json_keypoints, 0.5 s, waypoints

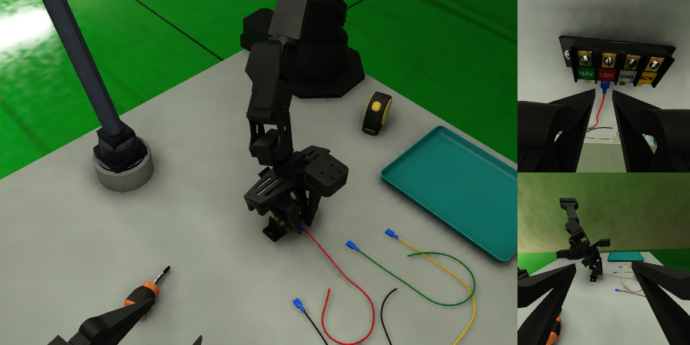R 377 -190 1052, -9 100 -2, 100 9 -2, 66. L 324 108 882, 42 -1 -91, 5 100 1, 20. Camera 607 -305 1568, -45 49 -75, 73 68 0
{"right": {"points": [387.8, -309.4, 1054.3, 334.3, -193.8, 1052.9, 419.9, -186.1, 1051.4]}, "left": {"points": [274.2, 109.9, 990.9, 325.2, 128.2, 882.0, 323.1, 88.2, 881.7]}}

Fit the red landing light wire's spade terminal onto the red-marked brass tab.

{"right": {"points": [387.9, -309.4, 1054.2, 334.3, -193.7, 1052.9, 420.0, -186.1, 1051.4]}, "left": {"points": [274.1, 110.9, 1011.1, 327.2, 135.3, 902.6, 323.9, 79.5, 902.9]}}
